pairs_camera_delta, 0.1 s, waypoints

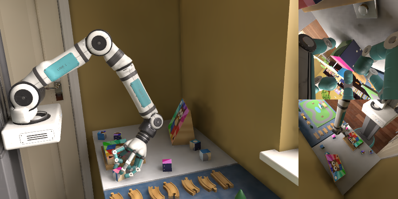R -115 298 1173, -53 81 -25, 60 15 -79, 52, tips 0 -48 147, 26 -8 108, 16 22 147, -16 22 147, -25 -8 108. Base. Camera 631, -6 -96 -27

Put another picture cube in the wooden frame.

position x=+4 y=-11 z=+2 grip=-1 thumb thumb_x=+0 thumb_y=+0 thumb_z=+0 index index_x=+0 index_y=+0 index_z=+1 middle middle_x=+0 middle_y=+1 middle_z=+0 ring ring_x=+0 ring_y=+1 ring_z=+0 little little_x=+0 little_y=+0 little_z=+0 | base forward=+0 left=+0 turn_left=+0.0
